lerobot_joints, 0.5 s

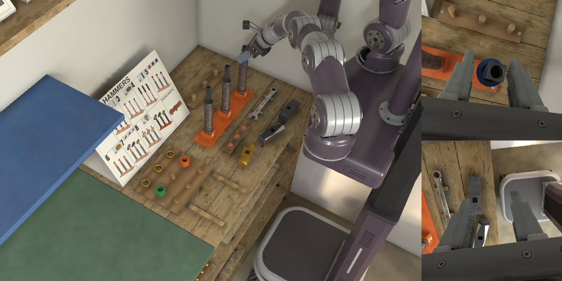R joints 16 7 59 116 -117 10 7, 257 -282 256, 0 -16 -99, -100 -8 1, 46. L joints -51 73 20 40 -53 38 -84, 530 -214 225, 59 5 -81, 8 -100 0, 43. Torso joints 893. Base. Camera -85 1026 1452, 32 -53 -79, -85 -53 1
{"right_j1.pos": 15.9, "right_j2.pos": 6.6, "right_j3.pos": 58.8, "right_j4.pos": 116.5, "right_j5.pos": -116.9, "right_j6.pos": 10.1, "right_j7.pos": 6.6, "right_grip.pos": 49, "left_j1.pos": -50.7, "left_j2.pos": 72.5, "left_j3.pos": 20.0, "left_j4.pos": 39.7, "left_j5.pos": -52.9, "left_j6.pos": 37.7, "left_j7.pos": -84.2, "left_grip.pos": 46, "t1.pos": 893.3, "forward.pos": 0.0, "left.pos": 0.0, "turn_left.pos": 0.0}

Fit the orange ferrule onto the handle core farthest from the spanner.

{"right_j1.pos": 15.8, "right_j2.pos": 6.6, "right_j3.pos": 58.8, "right_j4.pos": 116.5, "right_j5.pos": -116.9, "right_j6.pos": 10.1, "right_j7.pos": 6.6, "right_grip.pos": 49, "left_j1.pos": -52.9, "left_j2.pos": 59.7, "left_j3.pos": 31.2, "left_j4.pos": 48.3, "left_j5.pos": -60.0, "left_j6.pos": 35.7, "left_j7.pos": -72.4, "left_grip.pos": 49, "t1.pos": 893.3, "forward.pos": 0.0, "left.pos": -0.1, "turn_left.pos": 0.0}
